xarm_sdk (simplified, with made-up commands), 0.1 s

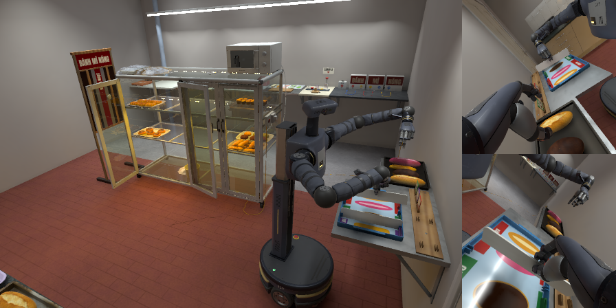R 442 -82 124, 5 16 -99, -8 99 15, 0, tips 15 40 125, 23 55 126, 6 54 125, -10 43 56, -22 42 51. L 486 392 231, 4 -25 -97, -14 96 -26, 68, tips 15 -5 124, 24 -88 126, 6 -88 125, -10 -40 66, -21 -39 60. Base. Camera 564 -1518 959, -53 73 -42, 82 57 -5
right.set_servo_cartesian([441.9, -81.8, 124.4, 171.2, 3.3, -175.8])
right.set_gripper_position(0)
right.move_thumb(15.1, 40.4, 124.6)
right.move_index(23.5, 55.0, 125.7)
right.move_middle(5.7, 54.1, 125.5)
right.move_ring(-10.3, 42.6, 56.1)
right.move_little(-22.0, 41.5, 51.0)
left.set_servo_cartesian([486.0, 391.9, 231.3, -165.1, 0.1, -171.6])
left.set_gripper_position(599)
left.move_thumb(15.1, -5.5, 124.4)
left.move_index(23.7, -87.8, 125.6)
left.move_middle(5.8, -88.4, 125.3)
left.move_ring(-9.8, -40.2, 66.4)
left.move_little(-20.9, -38.8, 59.7)
base.move(0.0, 0.0, 0.0)

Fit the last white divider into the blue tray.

right.set_servo_cartesian([430.5, -77.8, 107.2, 171.5, 3.1, -172.1])
right.set_gripper_position(3)
right.move_thumb(14.2, 54.4, 119.6)
right.move_index(21.6, 47.0, 122.7)
right.move_middle(5.3, 46.4, 121.6)
right.move_ring(-10.6, 42.1, 55.9)
right.move_little(-21.7, 41.5, 50.9)
left.set_servo_cartesian([486.3, 391.8, 231.3, -165.1, 0.1, -171.6])
left.move_thumb(15.3, -5.0, 124.3)
left.move_index(23.8, -87.1, 125.6)
left.move_middle(5.8, -87.8, 125.3)
left.move_ring(-9.9, -39.5, 65.9)
left.move_little(-21.4, -38.7, 59.5)
